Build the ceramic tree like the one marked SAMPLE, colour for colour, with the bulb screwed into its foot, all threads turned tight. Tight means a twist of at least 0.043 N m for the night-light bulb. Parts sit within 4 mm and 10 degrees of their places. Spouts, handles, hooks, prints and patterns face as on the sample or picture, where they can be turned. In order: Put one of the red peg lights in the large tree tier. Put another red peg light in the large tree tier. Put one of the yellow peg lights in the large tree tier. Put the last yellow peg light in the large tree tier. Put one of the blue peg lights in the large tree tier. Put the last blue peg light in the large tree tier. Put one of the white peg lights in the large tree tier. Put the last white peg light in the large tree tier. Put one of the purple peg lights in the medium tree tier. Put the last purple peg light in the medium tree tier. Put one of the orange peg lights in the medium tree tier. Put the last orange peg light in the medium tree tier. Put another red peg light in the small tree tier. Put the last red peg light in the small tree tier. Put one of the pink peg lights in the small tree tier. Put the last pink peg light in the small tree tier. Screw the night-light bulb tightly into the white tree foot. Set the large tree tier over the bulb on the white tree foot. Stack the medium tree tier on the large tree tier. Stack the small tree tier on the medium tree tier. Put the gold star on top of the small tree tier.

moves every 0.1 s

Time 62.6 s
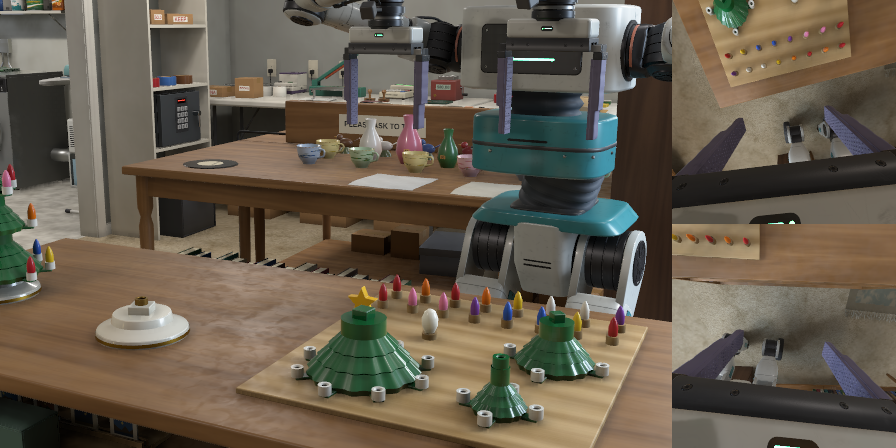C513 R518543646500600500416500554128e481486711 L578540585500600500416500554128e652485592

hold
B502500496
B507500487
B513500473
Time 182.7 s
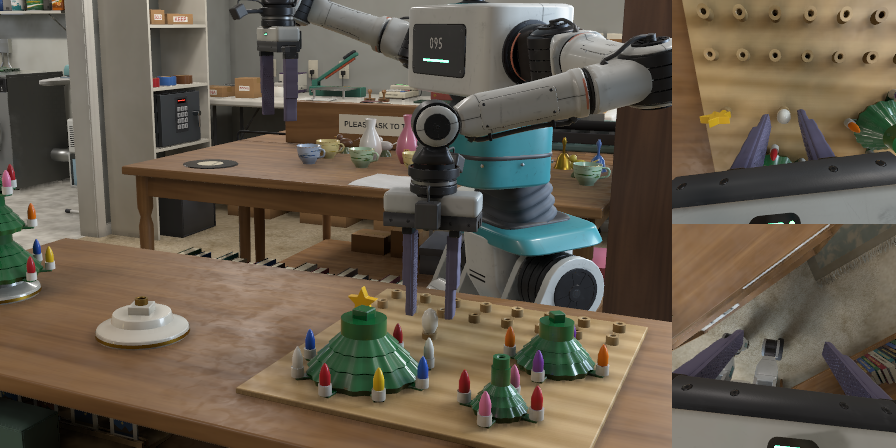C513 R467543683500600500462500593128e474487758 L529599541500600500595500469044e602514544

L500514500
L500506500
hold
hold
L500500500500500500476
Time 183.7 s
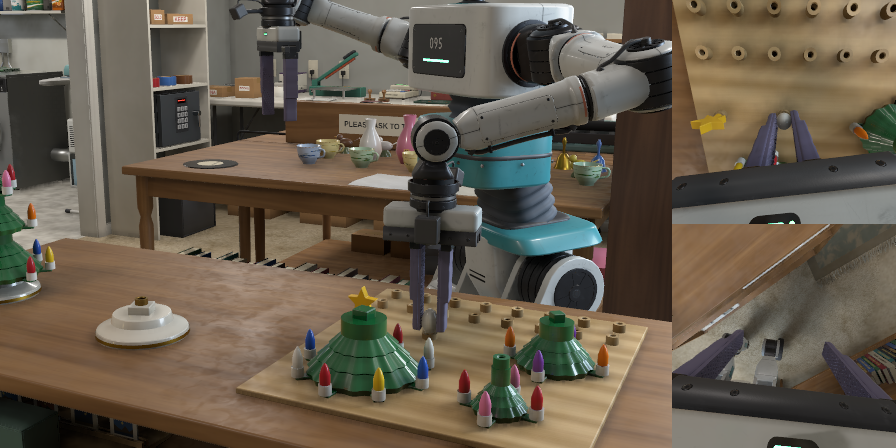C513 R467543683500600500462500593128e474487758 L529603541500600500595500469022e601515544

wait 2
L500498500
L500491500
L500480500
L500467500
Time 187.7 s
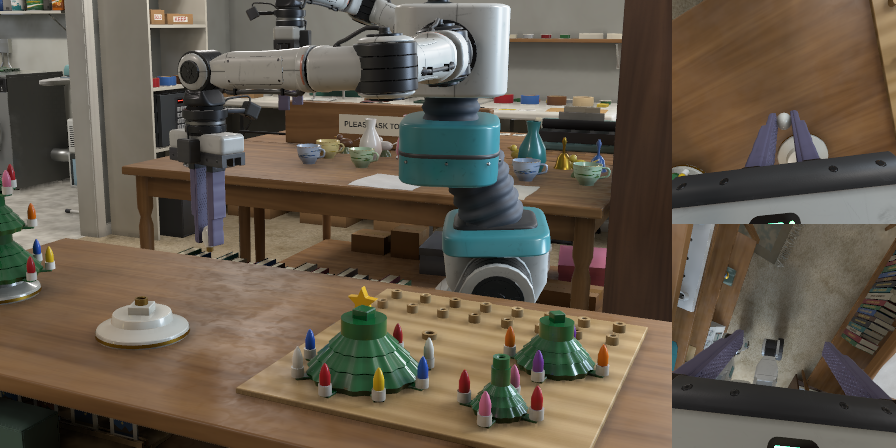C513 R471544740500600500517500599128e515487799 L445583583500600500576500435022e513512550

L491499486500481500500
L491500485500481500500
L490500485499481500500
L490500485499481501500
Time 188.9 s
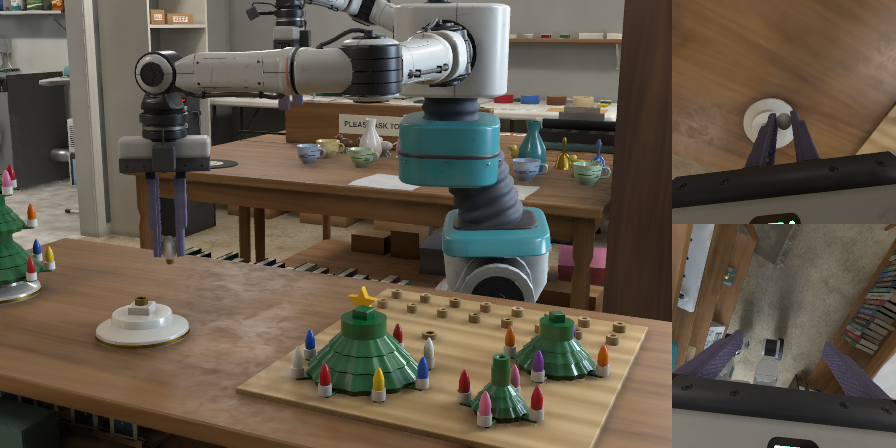C513 R471544740500600500517500599128e515487799 L433582563499600500599501517022e508513552

L491501485500481500500
L490500485500481500500
L490500485499481500500
L491501485500481500500
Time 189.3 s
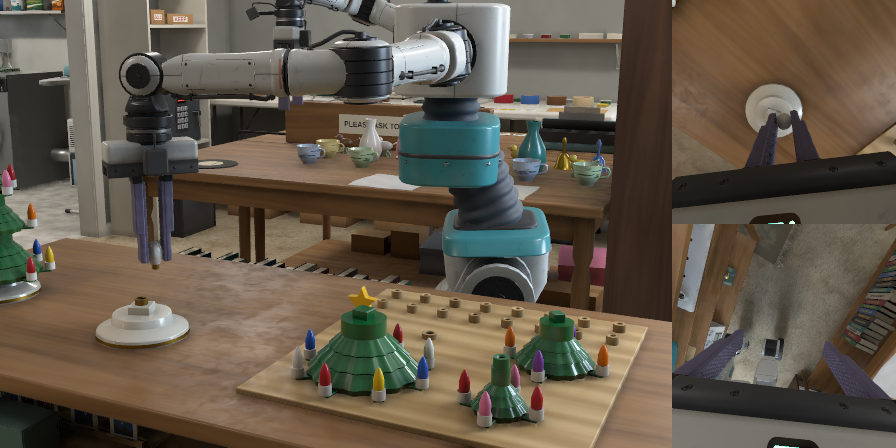C513 R471544740500600500517500599128e515487799 L429583557500600500590500544022e504514553

L491501486500481500500
L491501486500482500500
L492502488499485501500e493497503
L495502491499489501500
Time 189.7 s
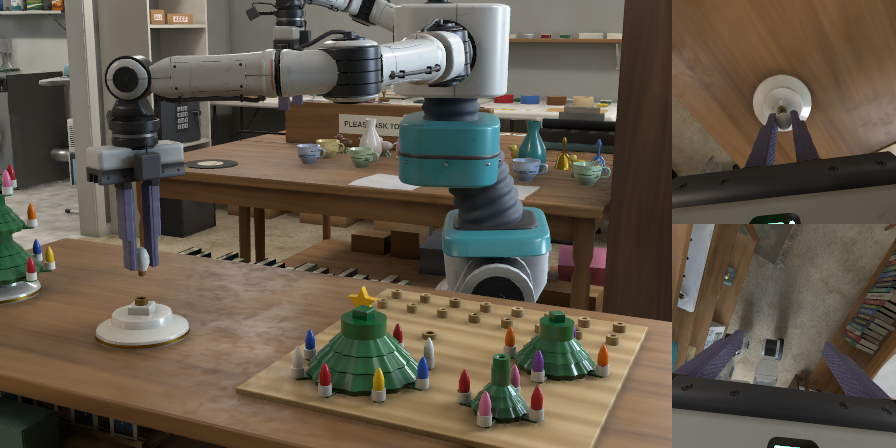C513 R471544740500600500517500599128e515487799 L425583551500600500576501565022e501513555

L498501496
L499501499500499500500
hold
hold
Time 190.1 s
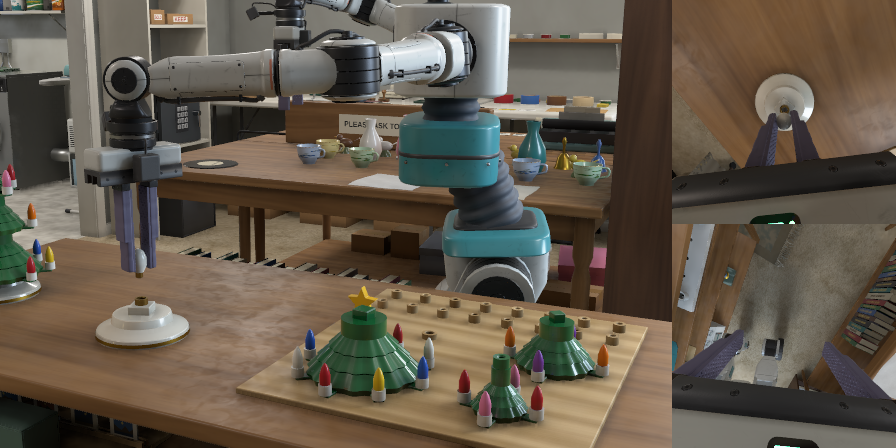C513 R471544740500600500517500599128e515487799 L425584551499600500574501567022e500513556

L500507500
L500515500
L500518500
L501516500
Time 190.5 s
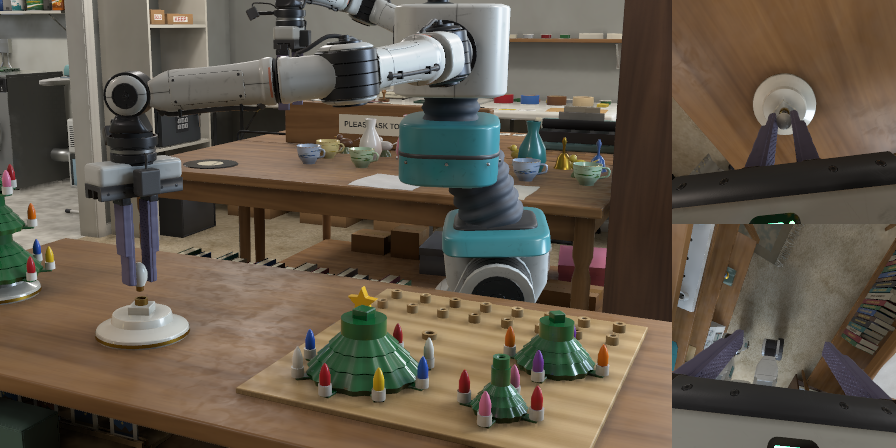C513 R471544740500600500517500599128e515487799 L425590551500600500574501567022e500515556

L500512500
L500509500
hold
hold
hold
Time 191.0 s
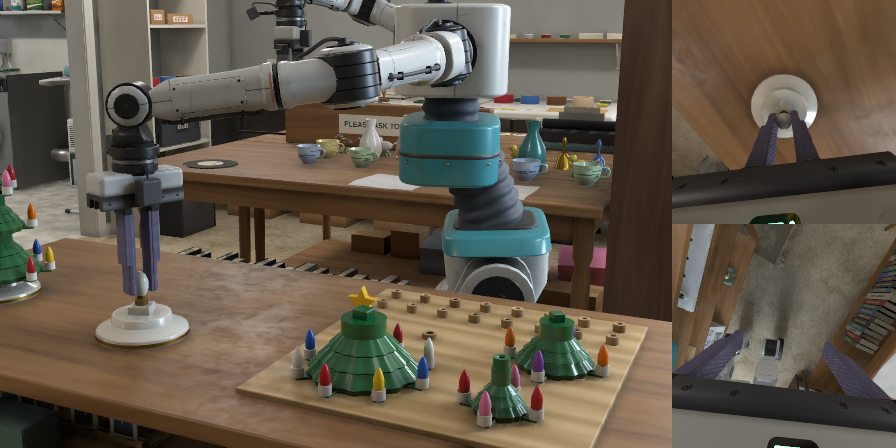C513 R471543740500600500517500599128e515487799 L425592551499600500574501567022e500516556

L500502500500522500500
L500502500500544500500
L500502500500552500500
L500502500500553500500
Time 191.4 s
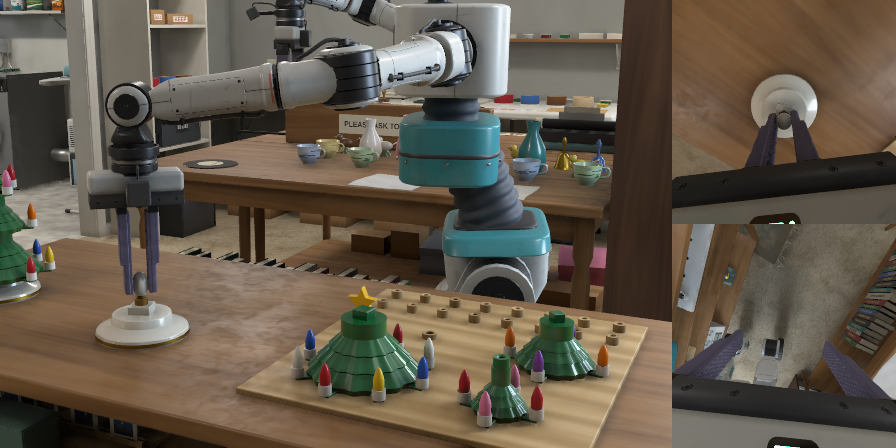C513 R471544740500600500517500599128e515487799 L425592551499600500597501522022e500516556

L500502500500554500500
L500502500499554500500
L500502500499553500500
L500502500500553500500
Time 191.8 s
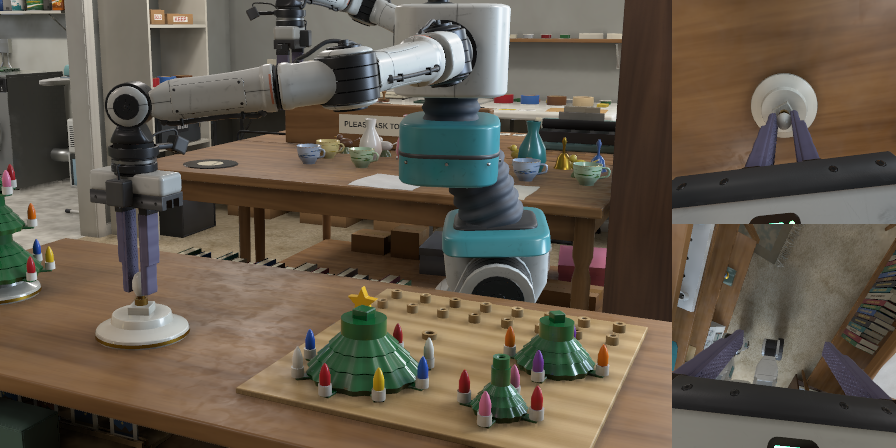C513 R471544740500600500517500599128e515487799 L425592551499600500584501446022e500516556

L500502500500554500500
L500502500499554500500e498497500
L500502500500553500500
L500502500500553500500
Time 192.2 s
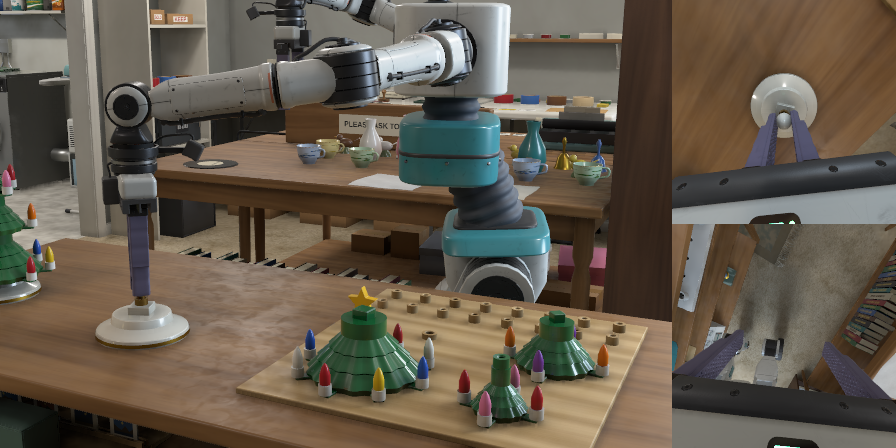C513 R471543740500600500517500599128e515487799 L425592551499600500520500402022e499516556

L500502500499553500500
L500502500500553500500
L500502500500553500500
L500502500499554500500
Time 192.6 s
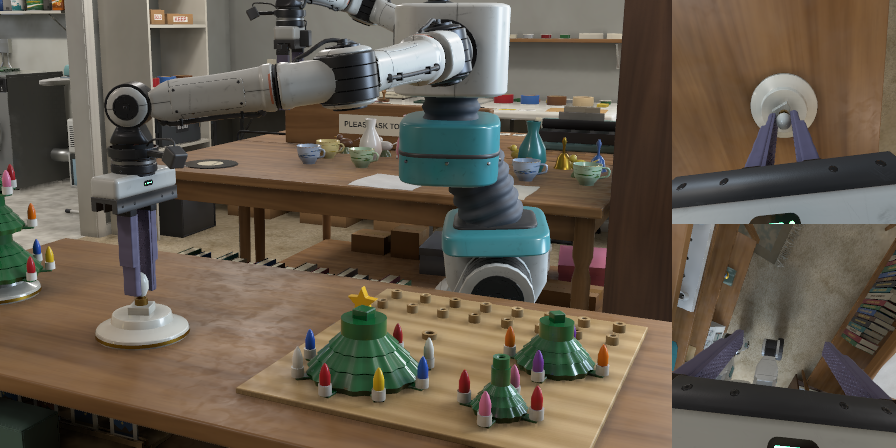C513 R471544740500600500517500599128e515487799 L425592551500600500445500417022e499516556

L500502500500554500500
L500502500500553500500
L500502499499553500500
L500502499500553500500
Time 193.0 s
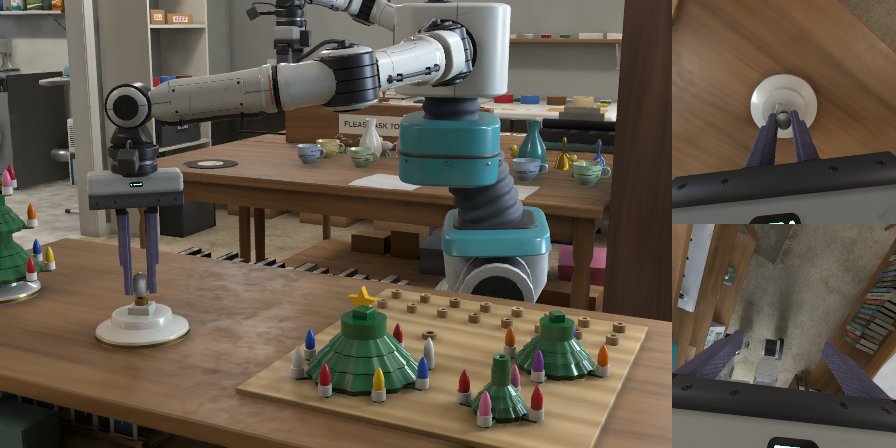C513 R471543740500600500517500599128e515487799 L425593551500600500402500481022e500516556

L500502499500553500500
L500502500499553500500
L500502500499554500500e499498500
L499503500500554500500
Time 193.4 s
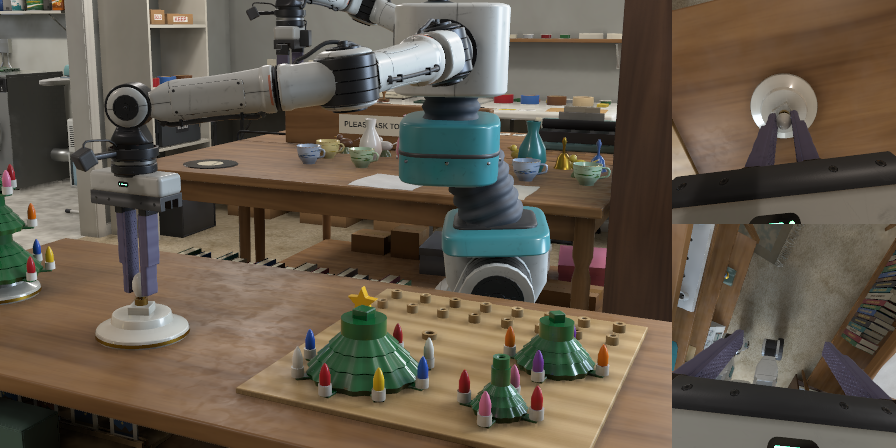C513 R471543740500600500517500599128e515486799 L425593551500600500418500557022e499516556

L499503499500553500500
L499503499500549500510
L499502500500531500509
L499502500500512500500
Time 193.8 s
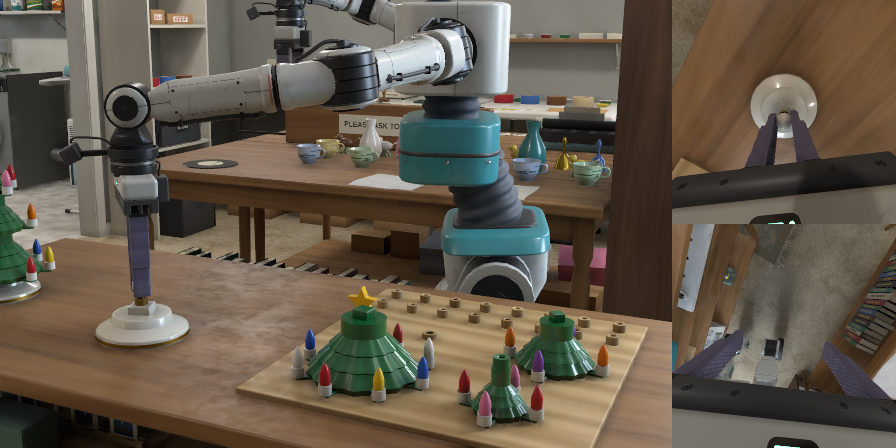C513 R471544740500600500517500599128e515486799 L425593551500600500470500595022e499516557

hold
hold
L500501500
L501500500500496500500
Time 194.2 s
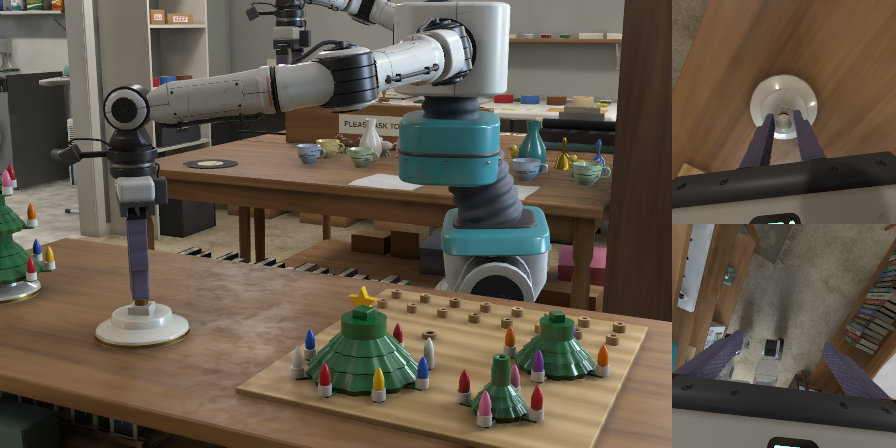C513 R471544740500600500517500599128e515486799 L425593551500600500472500596031e499517557

L500500500500477500500
L500500500500456500500
L500500500500447500500
L500499500500445500500
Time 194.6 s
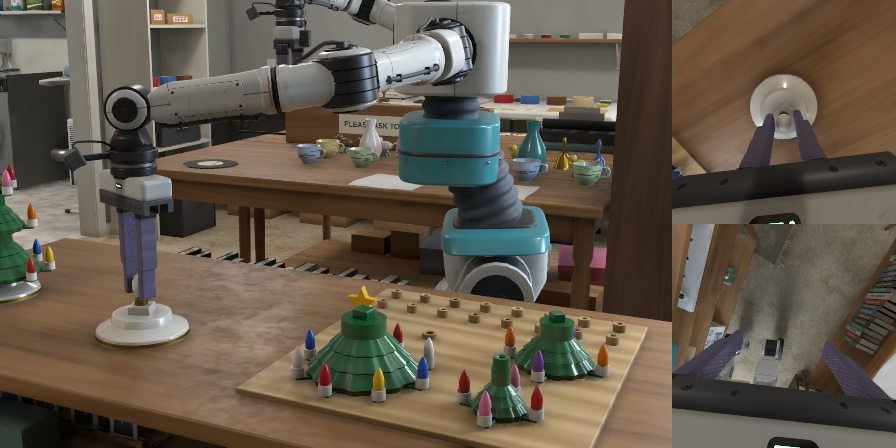C513 R471543740500600500517500599128e515486799 L425593551500600500426500568031e499517557

L500499500500445500500e501496499
L500500500500445500500
L500499499500445500500
L500499499500445500500
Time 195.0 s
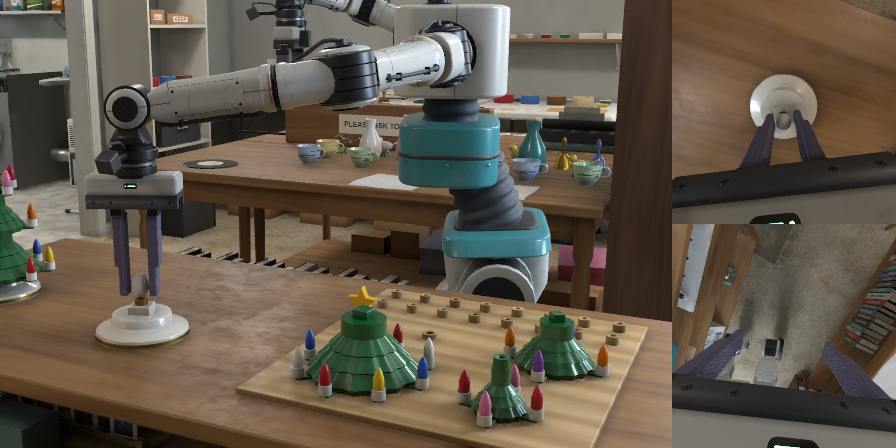C513 R471543740500600500517500599128e515487799 L425593551500600500400500492031e499516556

L500500500500445500500
L500500501500445500500
L500500500500445500500
L500500500500445500500
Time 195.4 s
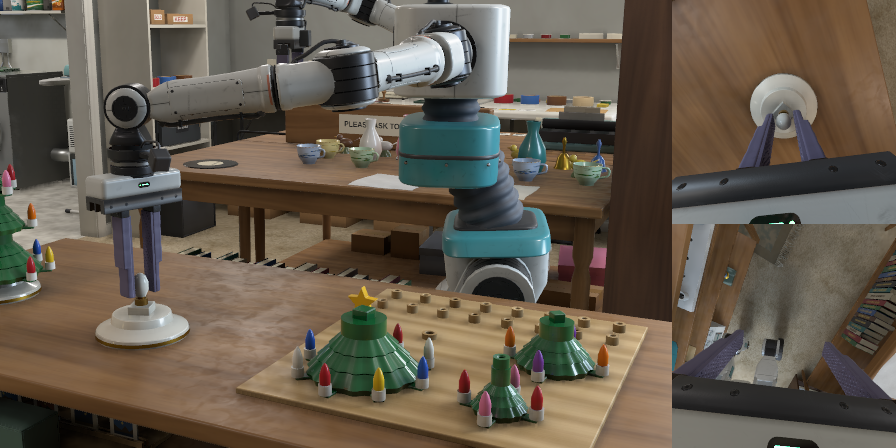C513 R471543740500600500517500599128e515487799 L425593551500600500439500421031e499516556

L500500500500445500500
L500500500500445500500
L500500500500445501500
L500500500500445501500e500498499
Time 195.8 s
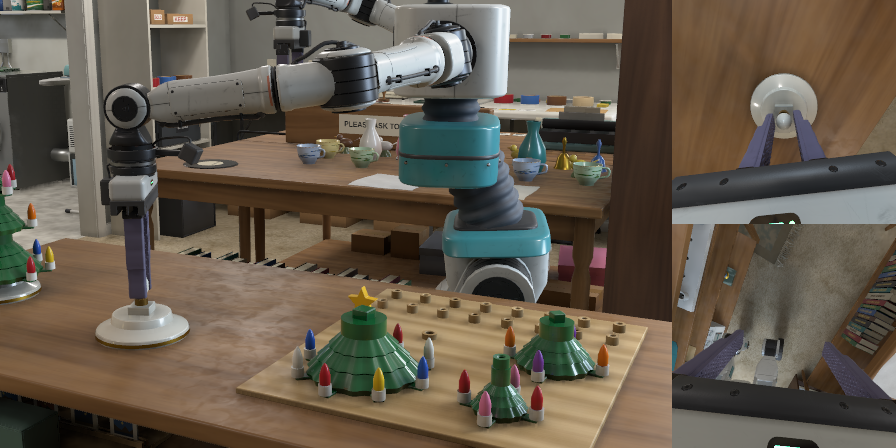C513 R471544740500600500517500599128e515487799 L425593551500600500516500401031e499517556

L500500500500445500500
L500500500500445500500
L500500500500445500500
L500499500500448500500
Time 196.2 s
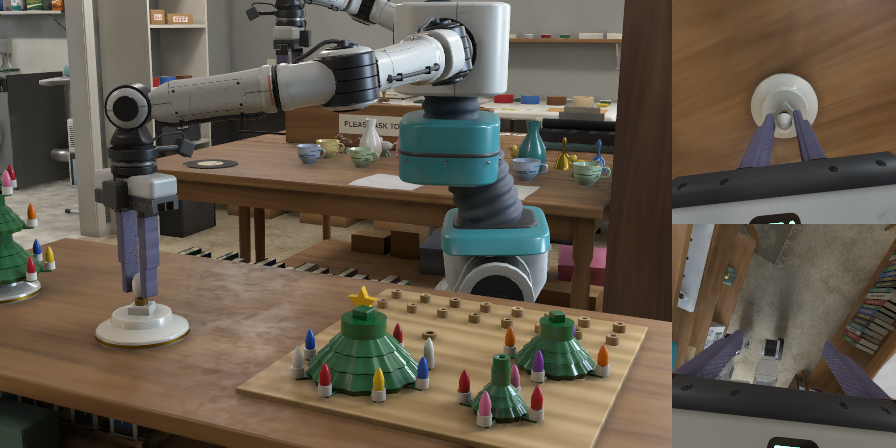C513 R471544740500600500517500599128e515486799 L425593551499600500584500445031e500516556

L500500500500468500500
L500500500500489500500
hold
L500500500500500500489
hold
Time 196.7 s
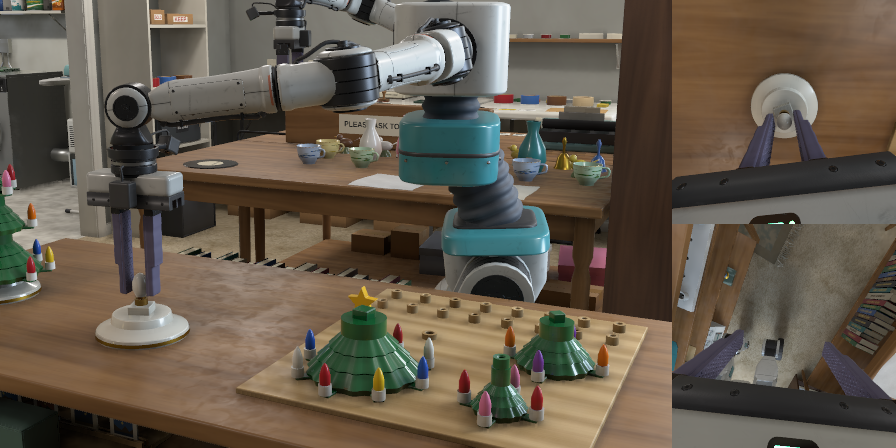C513 R471543740500600500517500599128e515486799 L425593551500600500596500472031e500516556

hold
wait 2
L500500500500500500496
hold
hold
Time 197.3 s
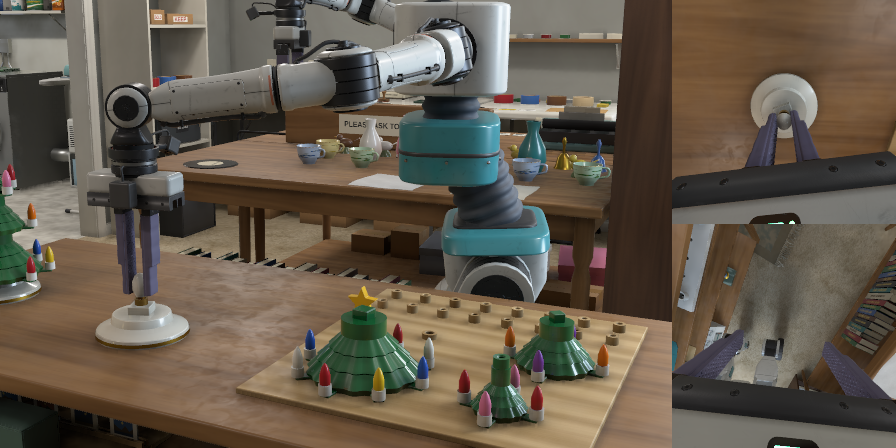C513 R471543740500600500517500599128e515486799 L425593551500600500596500472022e500516556

L500500500500523500508
L500500500500546500500
L500500500500554500500
L500500500500555500500e498498500
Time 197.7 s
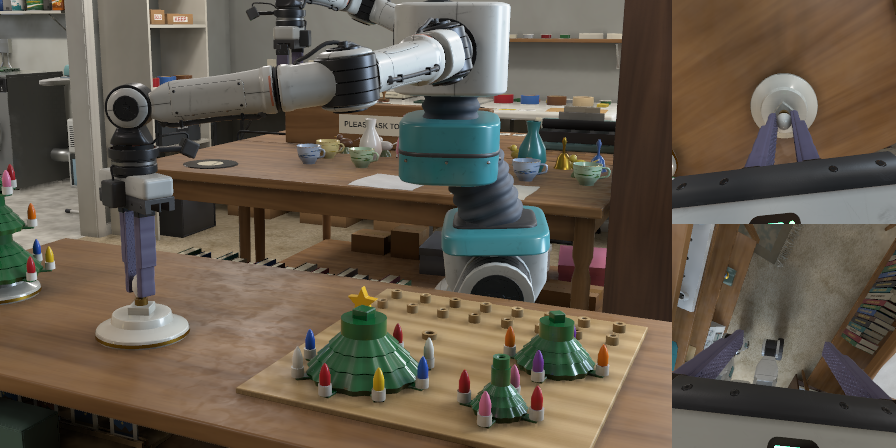C513 R471544740500600500517500599128e515486799 L425593551500600500560500420022e500517556

L500501500500555500500
L500501500500555500500
L500501500500555500500
L500501500499555500500
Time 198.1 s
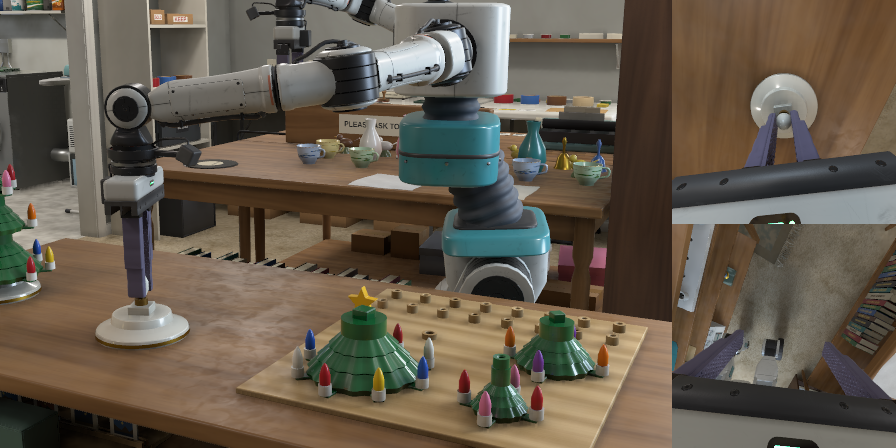C513 R471543740500600500517500599128e515487799 L425593551500600500481500402022e499516556

L500501500499555500500
L500501500500555500500
L500501500500555500500
L500501500500555500500e499497500
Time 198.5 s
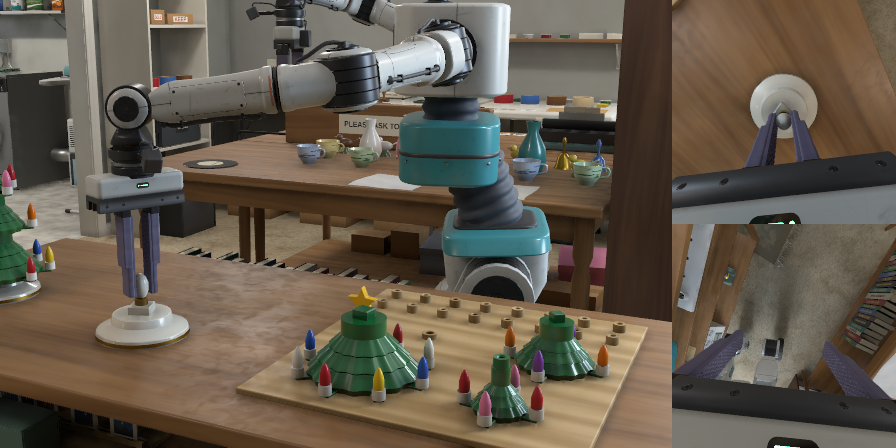C513 R471544740500600500517500599128e515487799 L425593551500600500415500447022e500517556

L500501500500555500500
L500501500500555500500
L500501500500555500500
L500501500499555500500
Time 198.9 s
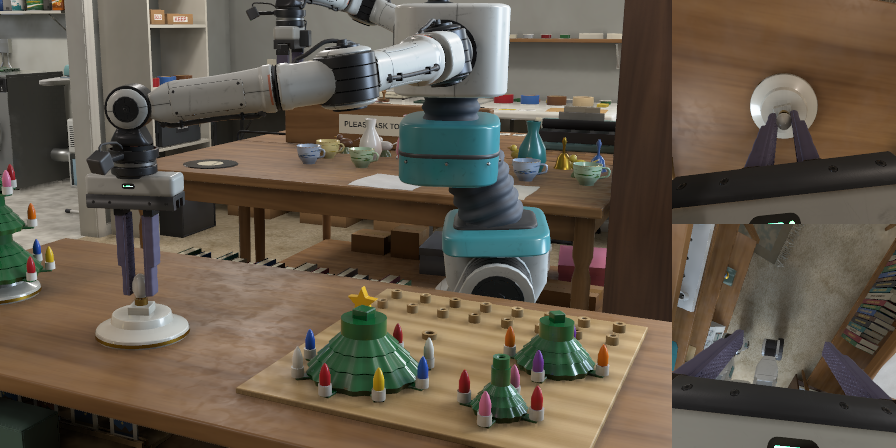C513 R471543740500600500517500599128e515487799 L425593551500600500404500527022e499516556

L500501500499555500500
L500501500500555500500
L500501500500555500500
L499501500500552500510
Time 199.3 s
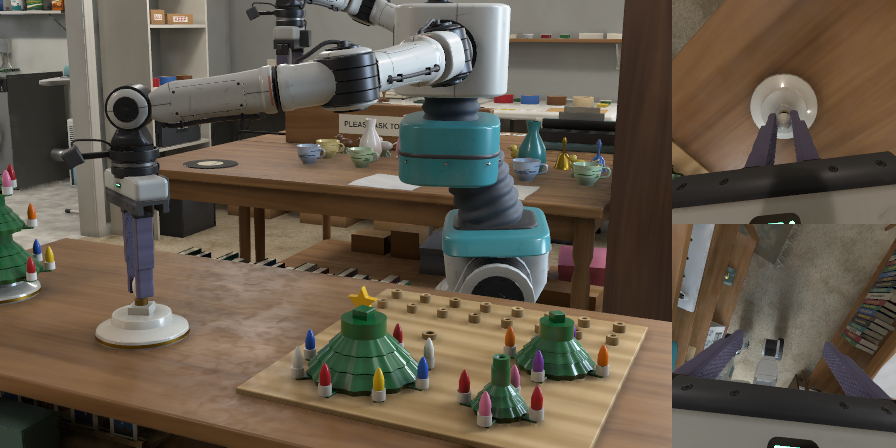C513 R471543740500600500517500599128e515487799 L425593551500600500454500589022e500516556

L499501500500533500509
hold
hold
L500501500
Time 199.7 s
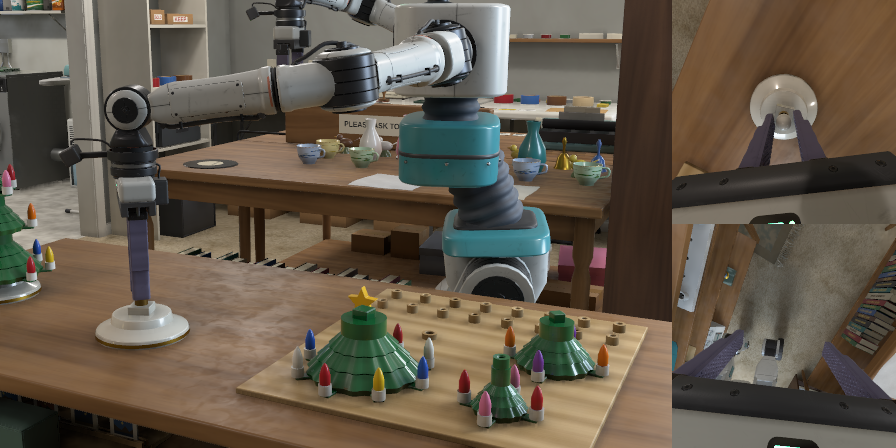C513 R471544740500600500517500599128e515487799 L425594551500600500472500596031e499517556

hold
L500500499500496500500
L500500499500477500500
L500500500500457500500
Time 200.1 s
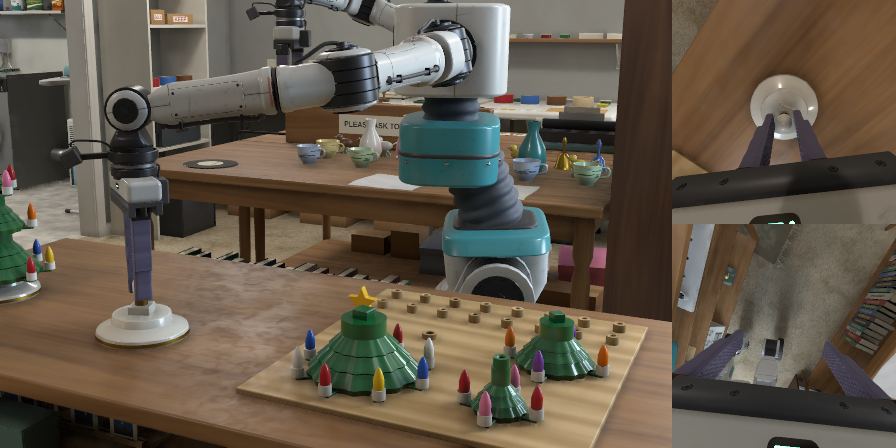C513 R471544740500600500517500599128e515487799 L425594550500600500450500587031e499517556

L500499500500447500500e499497500
L500499500500445500500
L500500500500445500500
L500500501500445500500
